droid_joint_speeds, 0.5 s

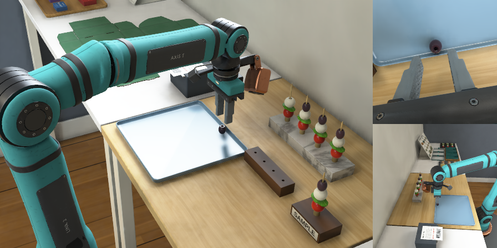R joints -17 -12 111 0 80 16, 513 134 63, 1 0 -100, -2 100 0, 35. Camera -93 -864 834, 37 74 -57, 90 -44 0

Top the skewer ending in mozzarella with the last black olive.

[0.00, 0.01, 0.05, 0.00, -0.06, 0.00, 0.68]
